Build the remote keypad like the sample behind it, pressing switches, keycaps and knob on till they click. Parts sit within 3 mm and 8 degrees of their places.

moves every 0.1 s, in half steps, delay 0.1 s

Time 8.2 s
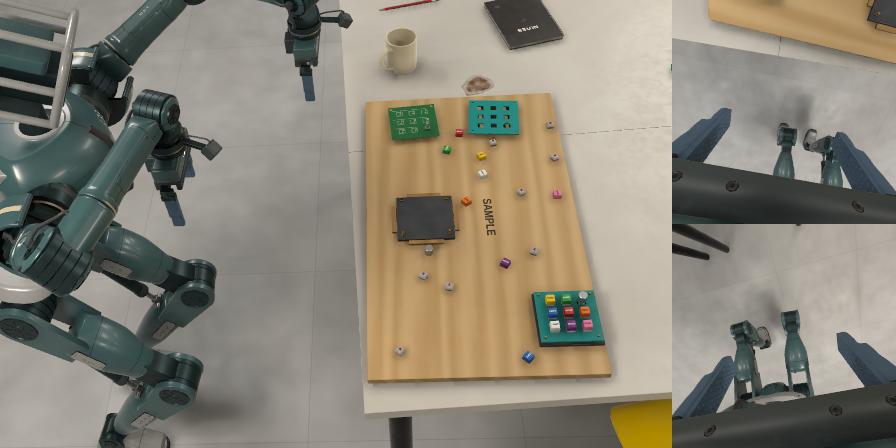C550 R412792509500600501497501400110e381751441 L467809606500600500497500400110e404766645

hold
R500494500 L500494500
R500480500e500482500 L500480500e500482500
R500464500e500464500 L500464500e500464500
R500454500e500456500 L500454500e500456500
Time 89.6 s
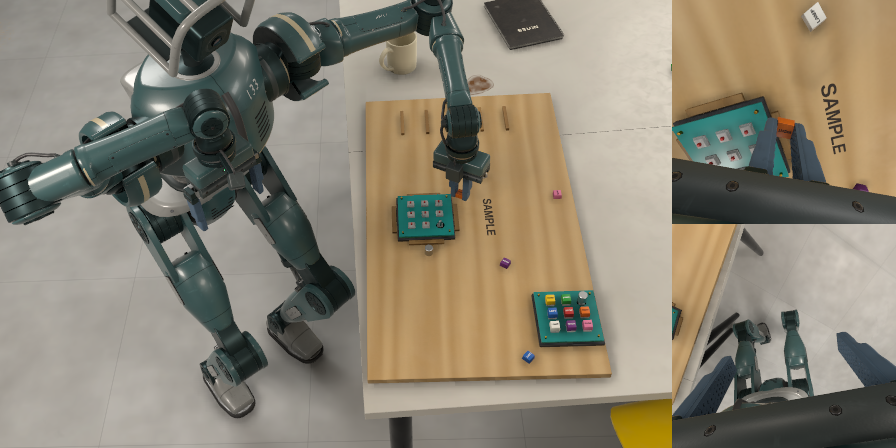C550 R438779490501600500425501433110e367738466 L543857559500600500594500465016e534787632

L474496479500408500500e508496483
L474498480500408500500
L474500480498408501500
L474500480498408501500
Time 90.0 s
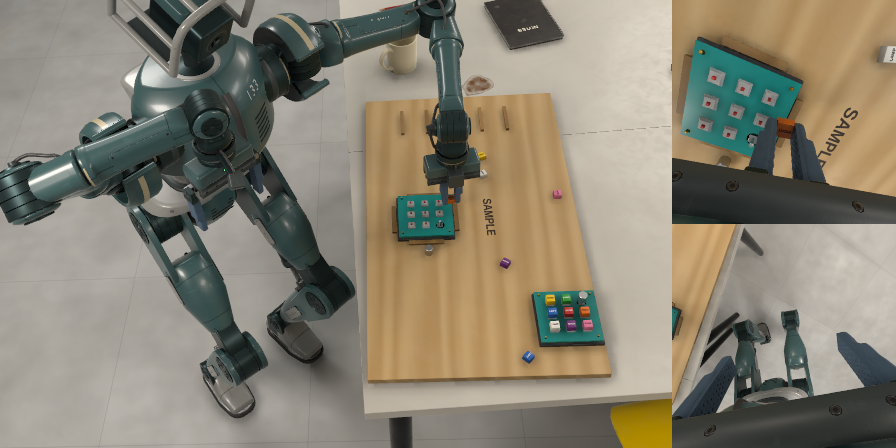C550 R438779490501600500425501433110e367739466 L537856555500600500595500533016e535787628

L476500480500410500500
L474500479500408500500
L471502478500408500500e509496475
L471502478500408500500
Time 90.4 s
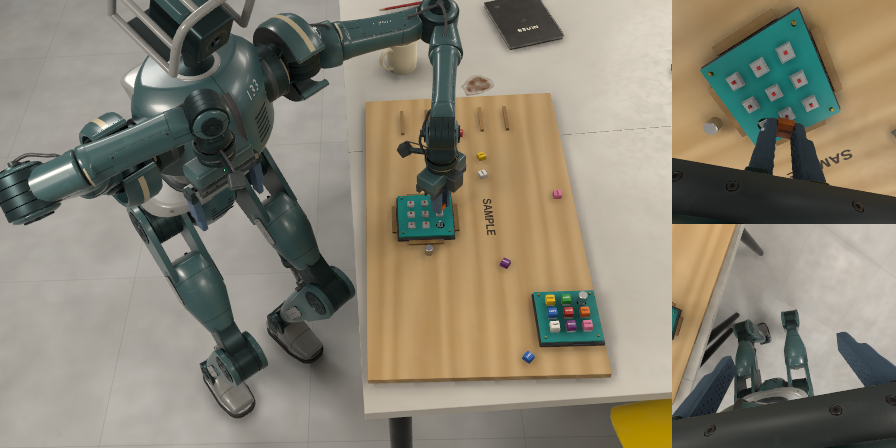C550 R438779490501600500425501433110e367739466 L532856550500600500553500585016e537787624

L470502476500412500500
L471510478500432500500
L477516482498454501500
L487512490498476501500
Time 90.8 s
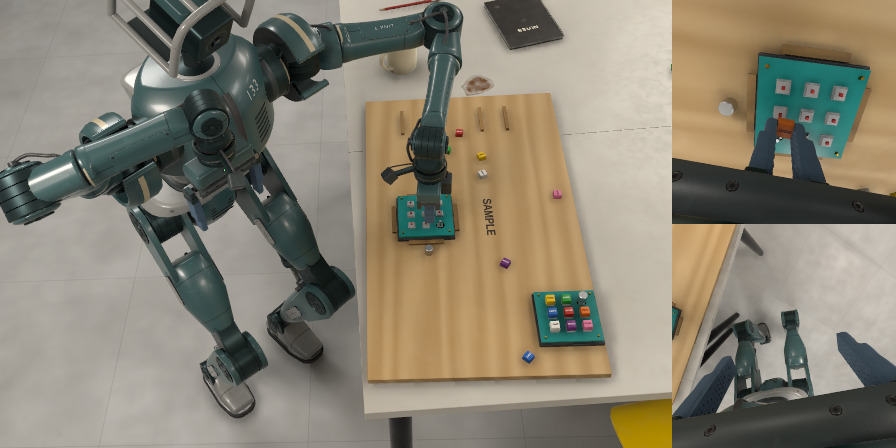C550 R438779490501600500425501433110e367739466 L526858545500600500504500600016e538788618

L497504497
hold
L500500500
hold
L500502500
L500506500
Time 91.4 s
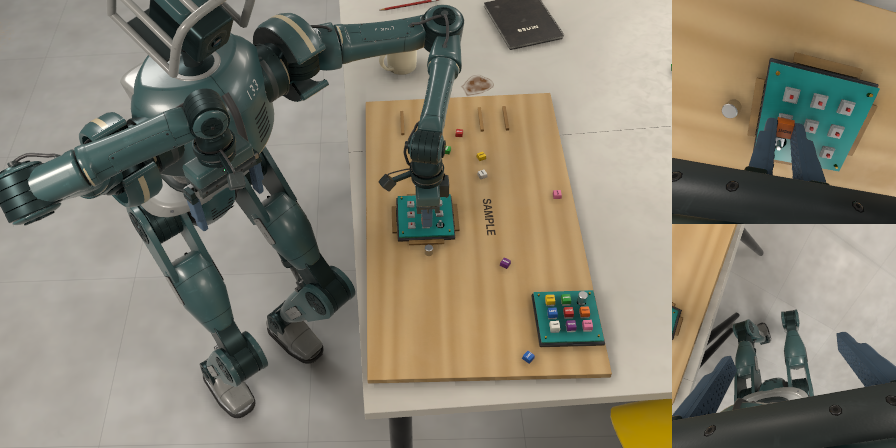C550 R438779490501600500425501433110e367739466 L525859545500600499501501600016e538789618

L500508500
L500510500
L500514500
L500520500
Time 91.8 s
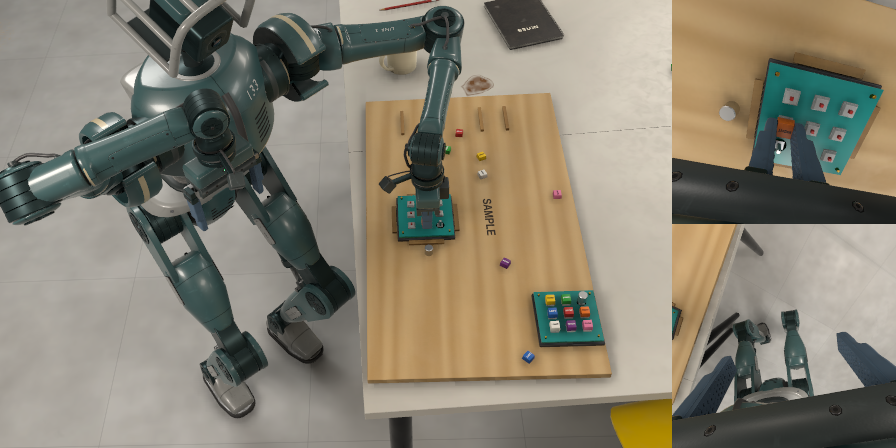C550 R438779490501600500425501433110e367738466 L525861545500600500501500600016e538789617

L500524500
L500532500
L500532500
L500532500500498500500
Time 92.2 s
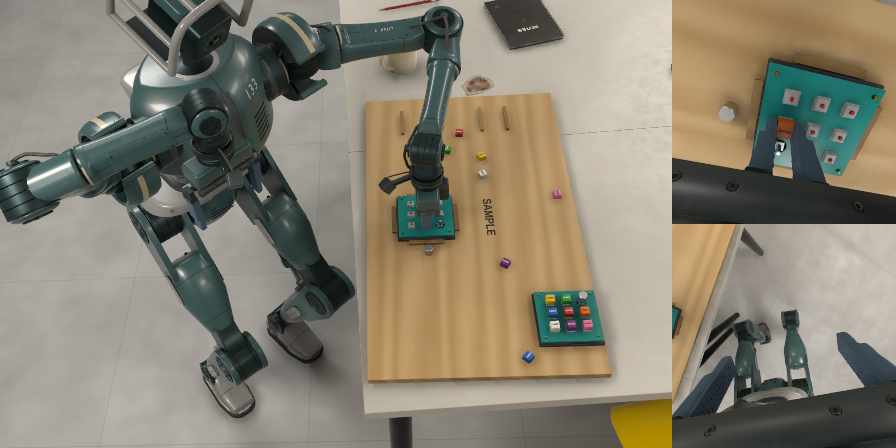C550 R437779490501600500425501433110e367738466 L525861545500600499501501600016e538789617

hold
L500530500501500502500
hold
hold
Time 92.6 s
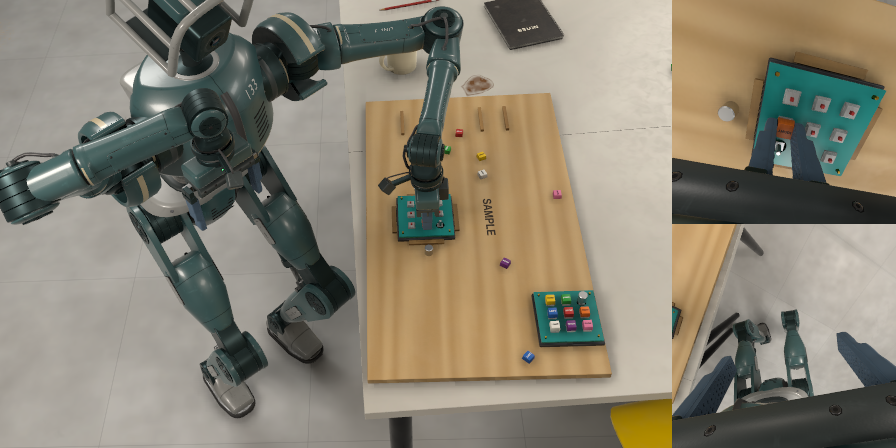C550 R437779490501600500425501433110e367739466 L525861545501600500501500600016e538790617

L500516500
L500504500501500502510
L500502500500500500505
hold
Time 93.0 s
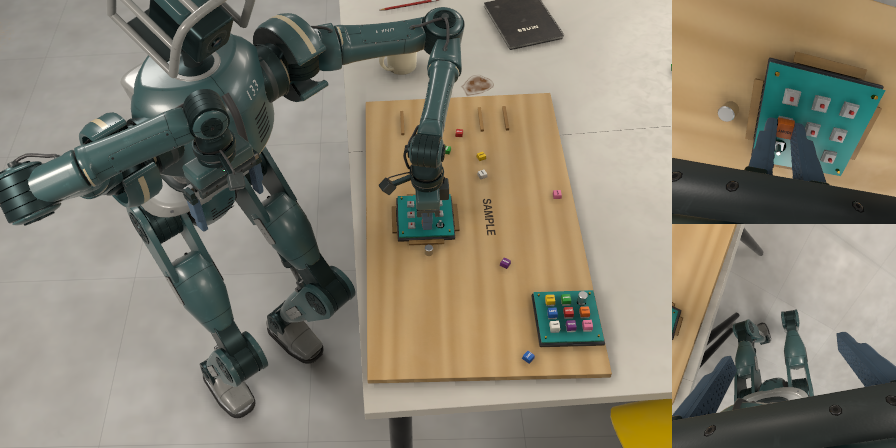C550 R438779490501600500425501433110e367739466 L525861545500600500501500600021e538790617

hold
L500496500
L500482500
L503468497500504500507
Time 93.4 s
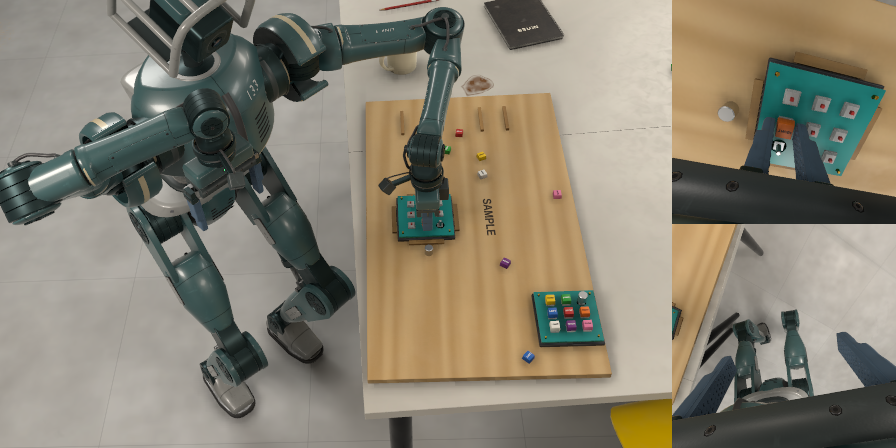C550 R438779490501600500425501433110e367739466 L525860545501600500501500600021e538789617

L522474484500528500500e502486490
L544488470501558502500e504488474
L555498461501580502500e505494465
L557500461500592500500e504498464
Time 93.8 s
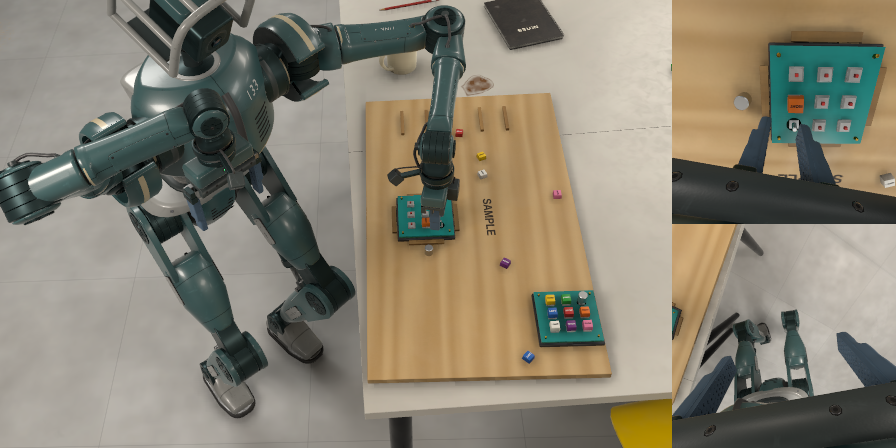C550 R438779490501600500425501433110e367738466 L533856539500600500538500593028e539787613

L555500461500598500500e503502462
L552500465500598500500e503498466
L551500465500598500500
L552500465500598500500
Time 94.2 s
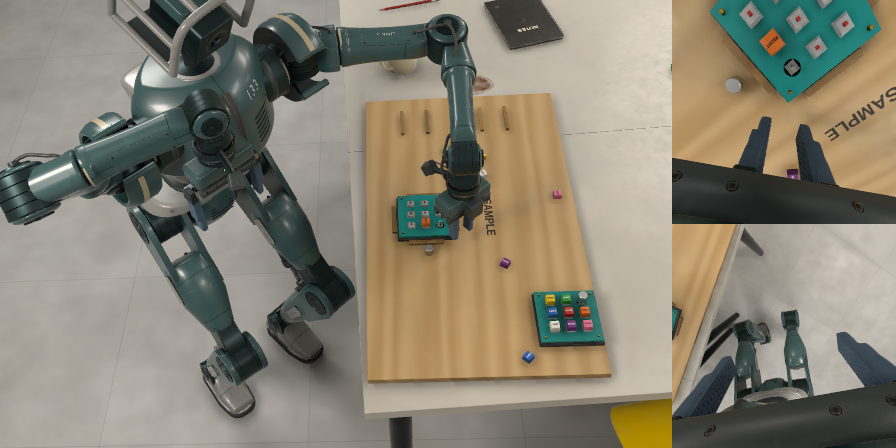C550 R438779490501600500425501433110e367738466 L545856531500600500590500544028e540787605

L552502465500598500500
L553502462499598498500
L556504459497596499500
L557508461500590500500
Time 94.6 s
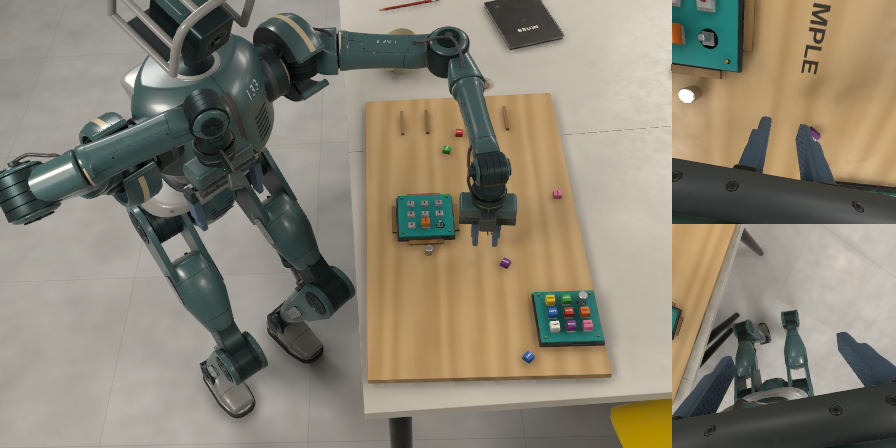C550 R438779490501600500425501433110e367738466 L557857523500600500596500473028e539788595

L546520470500566500500
L528526479499538498500
L513518490499518498500
hold
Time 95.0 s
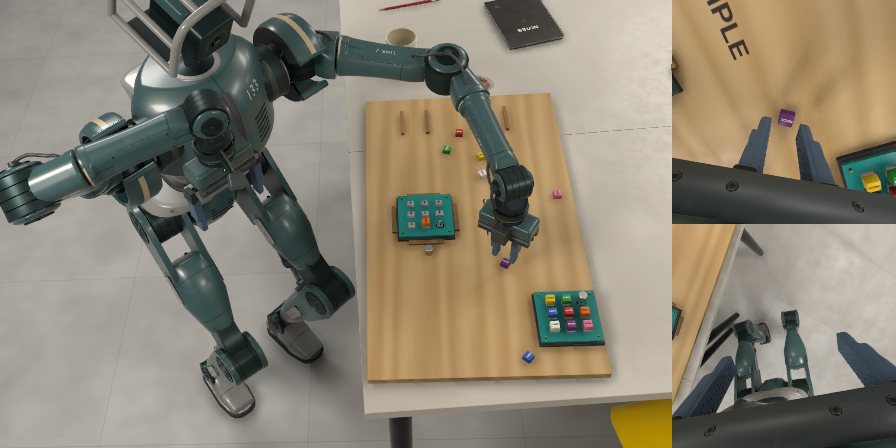C550 R438779490501600500425501433110e367738466 L564861518500600500581500442028e538791587

L501500502
L501500502
hold
hold
L500516500500498500496
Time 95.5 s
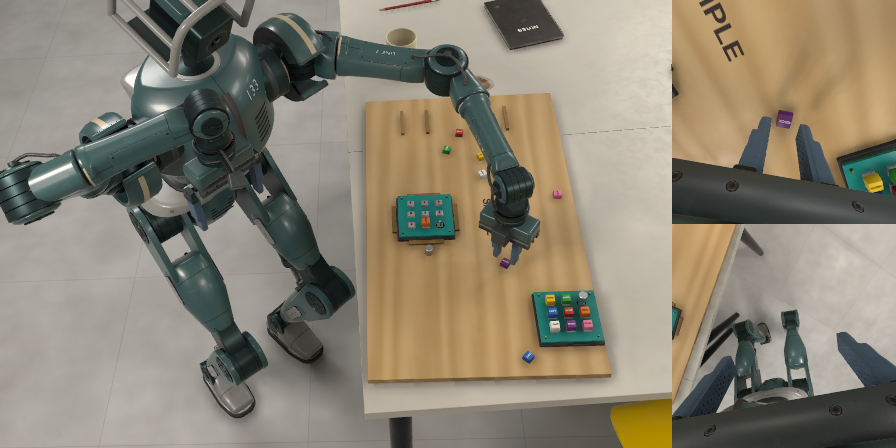C550 R438779490501600500425501433110e367738466 L564861519500600500581500442028e538791587

L500528500
L500528500
L499520498
L499512498
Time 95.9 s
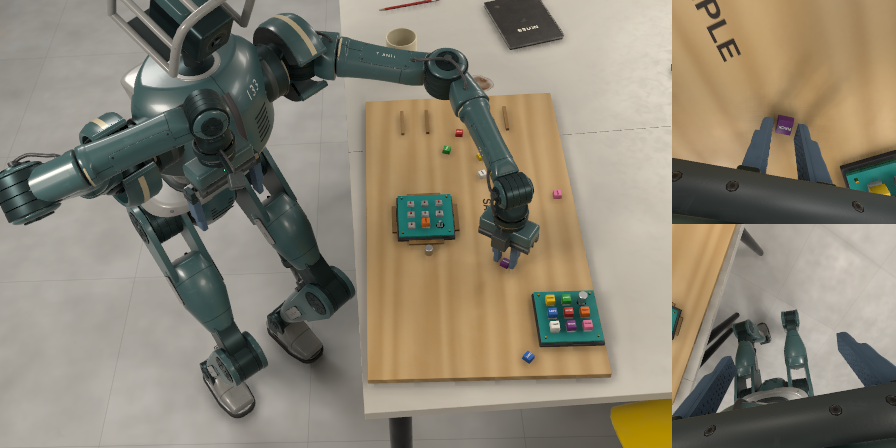C550 R438779490501600500425501433110e367738466 L564866519500600500582500443024e538794587

L500504500
hold
L500500500498500501476
hold
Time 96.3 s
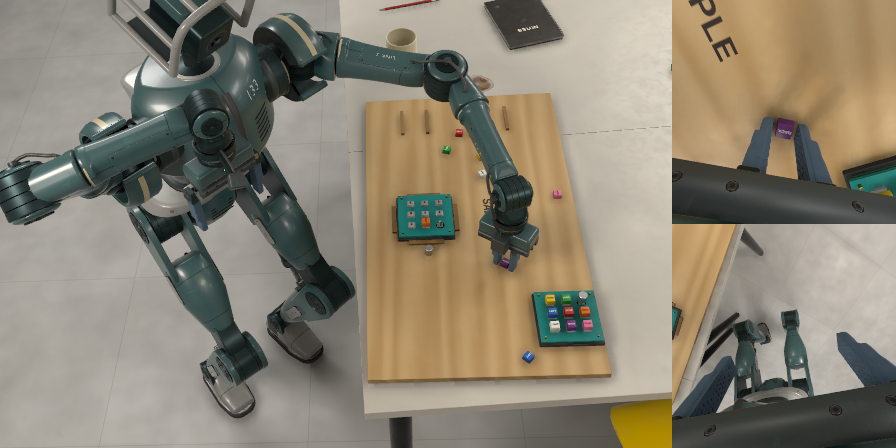C550 R438779490501600500425501433110e367738466 L564867519500600500582500443024e538794587

hold
hold
hold
hold
L500478500
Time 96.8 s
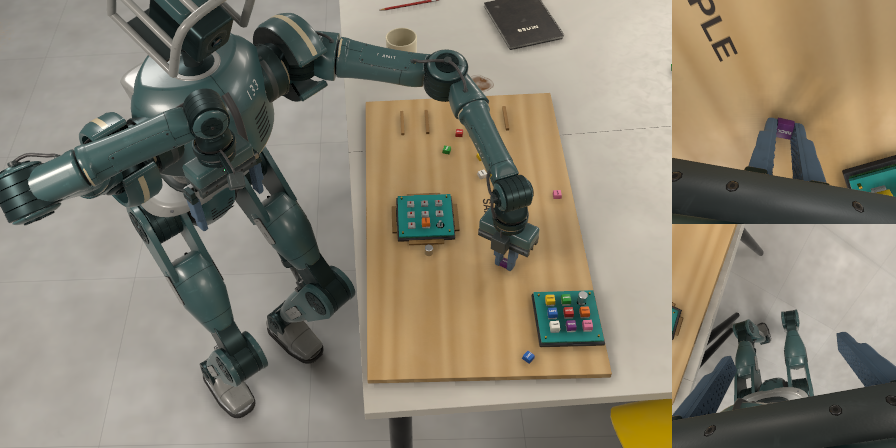C550 R438779490501600500425501433110e367738466 L564867519500600500582500443016e538794587

L497458503500496500500
L482452514500476500500
L464460528501450502500e509470542
L444474543501424502500
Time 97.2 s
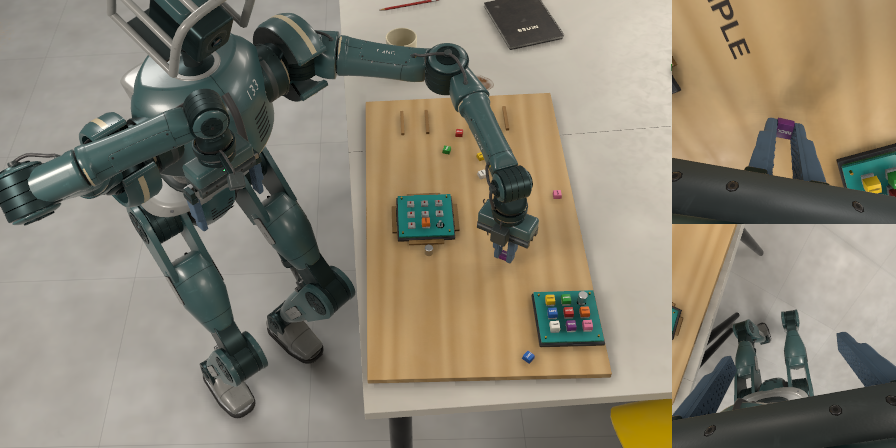C550 R438779490501600500425501433110e367739466 L562859520500600499588499453016e539789593

L431488551501408502500
L429496552500400500500
L432500550500398500500
L434502550501398502500
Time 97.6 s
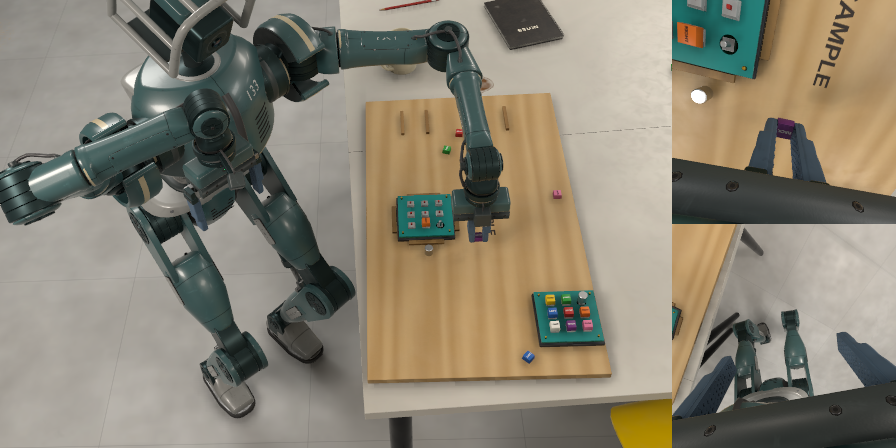C550 R438779490501600500425501433110e367739466 L547856531501600499598500520016e539787606

L434502550501398502500
L434500550501398502500
L432500550500398500500e495494544
L429502552500402500500
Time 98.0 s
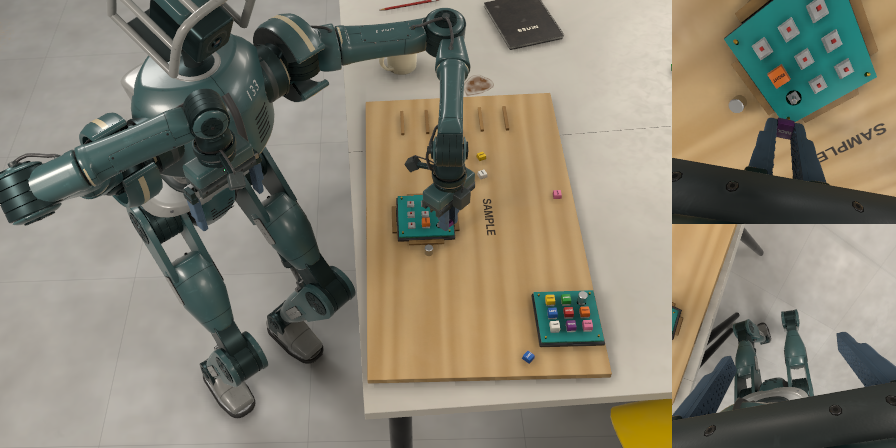C550 R438779490501600500425501433110e367739466 L533856542500600499557500582016e538787617

L429504552500410500500
L444512543500434500500
L464516528501464502500
L481512512501486502500
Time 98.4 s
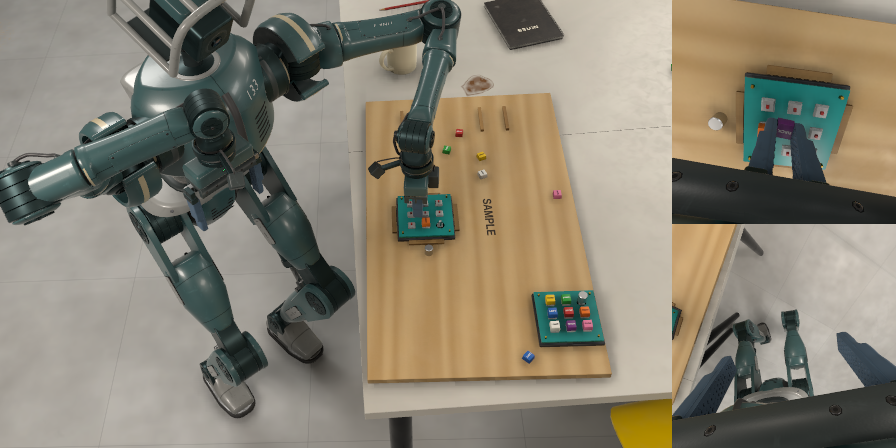C550 R438779490501600500425501433110e367738466 L518858552501600499503500600016e537788624

L493506505500496500500
hold
hold
L502502499
